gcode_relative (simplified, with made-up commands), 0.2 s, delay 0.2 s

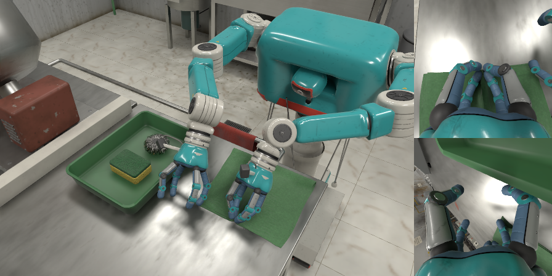R 771 -71 36, 69 13 -72, -63 61 -49, 86, tips 0 -50 123, 49 0 123, 0 49 123, -49 0 123. L 732 59 18, 71 -6 -70, 43 -75 50, 7, tips 0 10 123, 12 0 123, 0 -11 123, -10 0 123. Camera 1172 270 672, -63 -42 -65, -55 83 0

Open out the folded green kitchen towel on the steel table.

T1 G91 G1 X0.0 Y0.0 Z0.0 A0.0 B0.0 C0.0 S90.4
T2 G91 G1 X-0.4 Y1.6 Z-0.1 A0.0 B0.0 C0.0 S0.0
T2 M100 (thumb) 0.0 -3.4 -0.6
T2 M100 (index) -2.3 0.0 -0.6
T2 M100 (middle) 0.0 1.8 -0.4
T2 M100 (ring) 2.9 0.0 -0.2
